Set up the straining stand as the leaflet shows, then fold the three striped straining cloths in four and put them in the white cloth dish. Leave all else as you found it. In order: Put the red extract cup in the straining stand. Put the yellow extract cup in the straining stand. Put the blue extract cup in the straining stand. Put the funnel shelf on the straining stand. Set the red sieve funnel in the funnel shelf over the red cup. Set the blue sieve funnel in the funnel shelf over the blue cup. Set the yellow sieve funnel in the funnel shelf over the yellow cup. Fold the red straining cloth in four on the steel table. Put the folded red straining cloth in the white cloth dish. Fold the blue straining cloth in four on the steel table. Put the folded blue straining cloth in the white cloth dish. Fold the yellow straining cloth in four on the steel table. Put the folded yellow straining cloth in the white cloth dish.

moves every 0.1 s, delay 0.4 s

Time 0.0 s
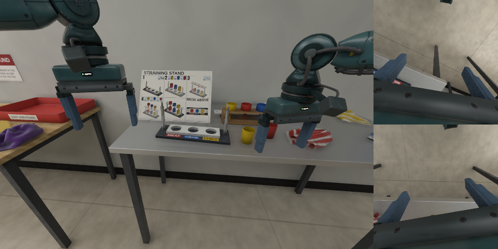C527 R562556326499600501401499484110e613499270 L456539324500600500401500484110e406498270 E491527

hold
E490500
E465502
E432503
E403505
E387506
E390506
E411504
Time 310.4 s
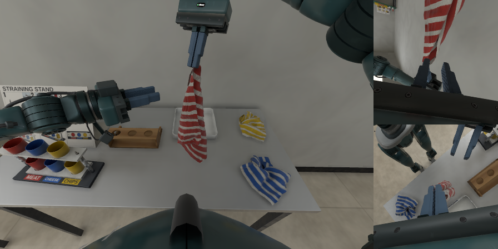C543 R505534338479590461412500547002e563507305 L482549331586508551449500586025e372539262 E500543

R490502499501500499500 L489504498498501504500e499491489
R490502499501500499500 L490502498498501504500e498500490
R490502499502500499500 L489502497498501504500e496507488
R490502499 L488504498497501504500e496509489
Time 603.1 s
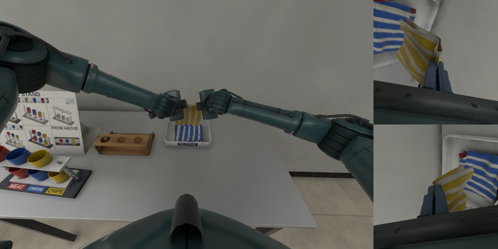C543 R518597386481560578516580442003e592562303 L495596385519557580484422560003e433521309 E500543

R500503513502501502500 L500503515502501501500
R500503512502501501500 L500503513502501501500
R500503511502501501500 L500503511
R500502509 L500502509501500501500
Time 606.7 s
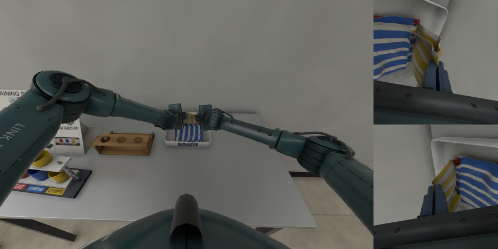C543 R518617393481555581508583445003e586574301 L495617393519555581488419558003e438540312 E500543

hold
R500504494499500501500 L500504494499501501500
R500508488498501501500 L500508488498502502500
R500510486497501501500 L500509486498502503500
R500511487497501501500 L499510487498501503500
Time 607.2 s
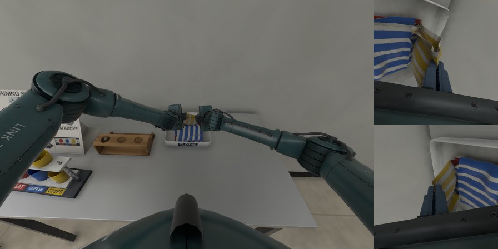C543 R518617393481555581508583445003e586574301 L495617393519555581488419558003e438540312 E500543

R500512487497501501500 L500512487497501502500
R500512487496501501500 L500512487497502502500
R500512487496501501500 L500512487497502502500
R500513488496501502500 L500513488497501502500
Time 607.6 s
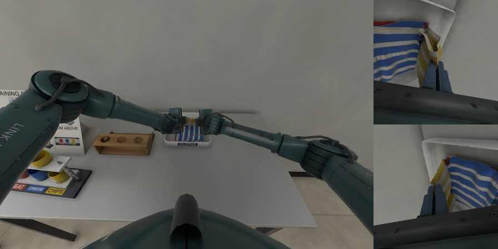C543 R518621388481558579506581442003e587576299 L495621388519558579492420560003e437540312 E500543

R500514489496501502500 L500514489497501502500
R500514491497501501500 L500515490497502502500
R500513492497501501500e501502499 L500514492
R500513493497501501500 L500513493498501501500e496511499
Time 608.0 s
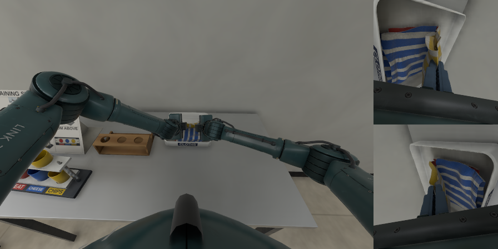C543 R518626382481562576504578438003e589578297 L495626382519562576496423564003e437541312 E500543

R500510495498501501500 L500510494498501501500e495510499
R500509495498501501500 L500509496e497509499
R500507496 L501507497e498507499
R500505498499500501500 L500505498499500501500
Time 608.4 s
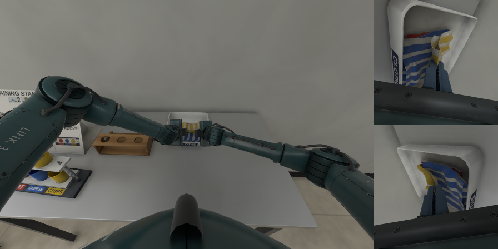C543 R518632378481565573501575434003e589580296 L495632378519565573499425566003e438543312 E500543

hold
hold
R500500500
hold
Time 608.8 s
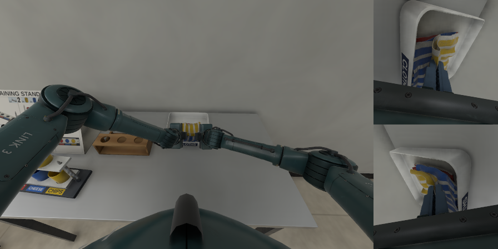C543 R518636376481567572500573432003e589581295 L495636376519566572500426568003e436547312 E500543

hold
R500500500500500500516 L501500500500500500515
hold
L500500500
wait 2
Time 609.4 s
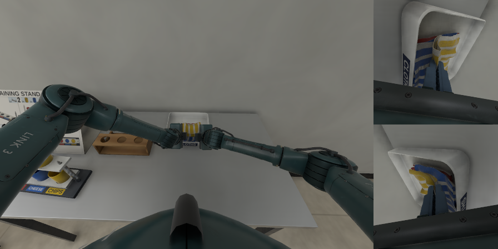C543 R518636376481567572500573432003e589582295 L495636376519567572500427568003e437547312 E500543

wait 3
R500499499 L499499499
R501498497 L499498497
R502496496 L499496496
R502495495 L499494495
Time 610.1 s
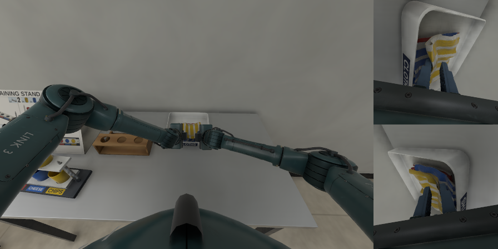C543 R518636376481567572500573432019e589582295 L495636376519567572500427568018e437547312 E500543

R501493493 L498493493
R502492492 L498493491
R503491491 L498492491
R502491491 L498491491500501500503
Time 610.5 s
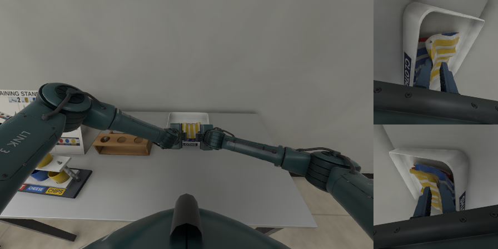C543 R519635375481567572500573432019e590581294 L495635375519567572500427568018e436546312 E500543

R502491492 L498491492500501500503
R502490492500500500503 L497490493
R502490493 L498490493
R502490494 L498490493
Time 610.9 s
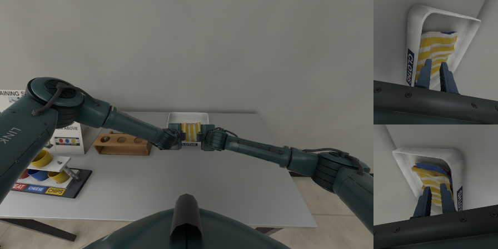C543 R520631371481567572500573432019e593580293 L494631371519567572500427568018e433543312 E500543

R501491495 L498491494
R500492495 L499493495
R501494496 L499494497
R501496497 L499495497
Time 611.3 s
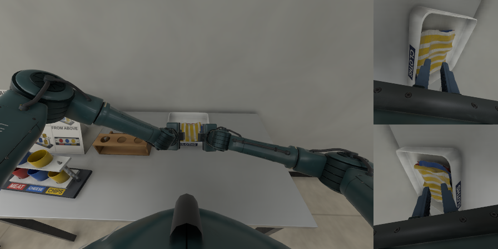C543 R520627368480567572500573432022e596579292 L493627368519567572501427568021e430539311 E500543

R501497498 L499497498
R501497498 L500498498
L500498499
L500499500
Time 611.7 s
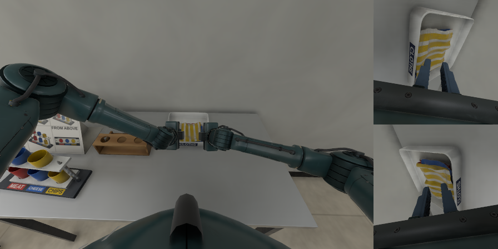C543 R521624366481567572500573432022e598578292 L492624366519567572500427568021e429536311 E500543

hold
hold
R501497499499500500503 L498497499500500500504
R502493498499500500509 L497493498499500499509
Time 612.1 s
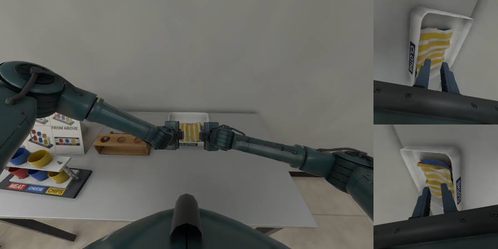C543 R521623365480567572500573432022e599577292 L492623365519567572500427568021e428535311 E500543

R503488498499499500500 L494488498498500499500
R504484497498499501508 L493484497498501499509
R506479496497499502500 L491480496497502499500
R507476495497499501510 L489477495497502499510
R509474494496499501500 L488474493496501498500
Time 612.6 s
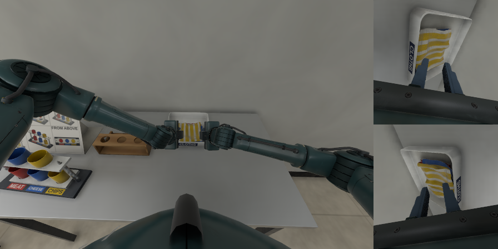C543 R522621364481568571500573431031e599577292 L492621365520567571500427569030e427534310 E500543

R509475492496498502500 L488475492496501498500
R506485495 L492485495
hold
hold
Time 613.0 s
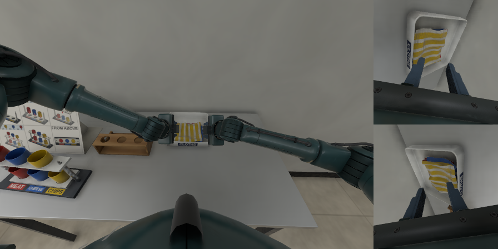C543 R524613363478570568500570429048e603572292 L488613363522570568500430571048e421525307 E500543

hold
R506491492498500500511 L493491492498500500511
R513483484496500500522 L486483484496501500522
R517481479495500500500 L482480479495501500500
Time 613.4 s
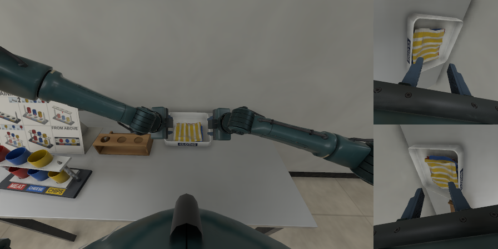C543 R527606361476572565500567426049e607568291 L484606361524572565500433574049e417519304 E500543

R517484477495500500519e519483488 L482484477495500500519
R517486476495500500500 L483486477495500500500
R516488476495500500505 L483488476495500500505
R515491475495500500500 L485491475495500500500
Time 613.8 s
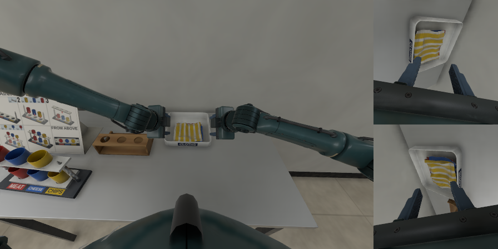C543 R529602357476574563500565424061e610565289 L481602357524574563500435576061e414514301 E500543

R512494476495500500503 L488495476495500501503
R510497478495500500500 L490497479495500501500
R509498481495500500500 L492498481496500500500
R507498484496500500500 L493499483496500500500
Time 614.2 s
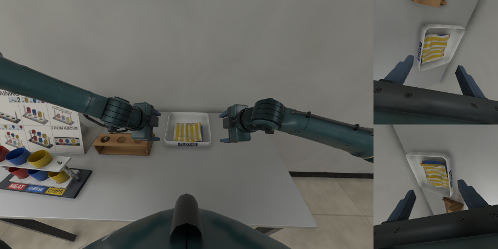C543 R537596346476578558500559419084e618559283 L473595347525578557500441581084e406505292 E500543

R505499486497500500503 L494499486497500500503
R504500490498500500500 L496499490498500500500e493501493
R503500493498500500500 L497500493498500500500e493503495
R501499497 L498500497
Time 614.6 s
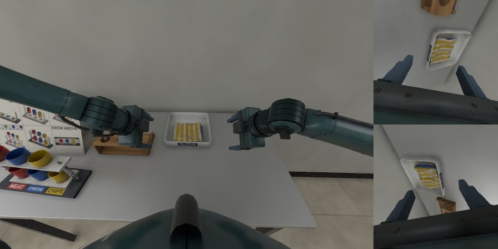C543 R542594337476582552500553415087e623556277 L469594337525582552500446584087e402501286 E500543

R501500499
hold
hold
hold
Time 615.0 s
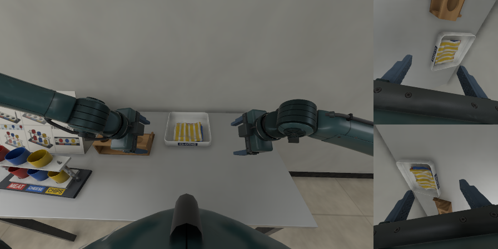C543 R544593332476584549499550413090e626554274 L467593332525584549500450587090e399500282 E500543

hold
hold
hold
hold
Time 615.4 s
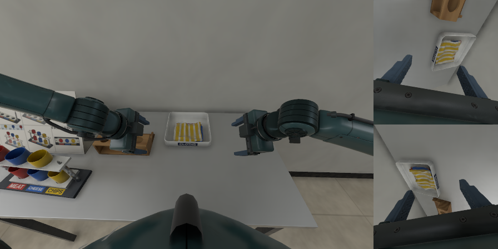C543 R544593332476584549500550413090e626554274 L466593332525584548500450587090e399500282 E500543

hold
hold
hold
hold
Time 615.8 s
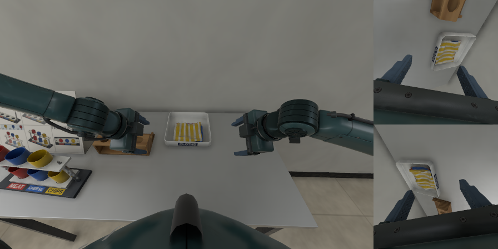C543 R544593332476584549500550413090e626554274 L466593332525584548500450587090e399500282 E500543

hold
hold
hold
hold
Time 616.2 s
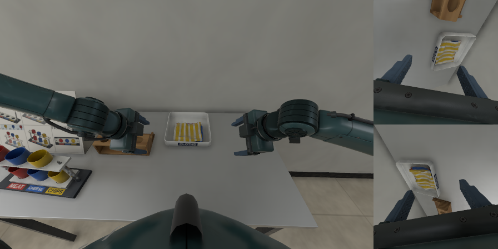C543 R544593332476584548500550413090e626554274 L466593332525584548500450587090e399500282 E500543

done
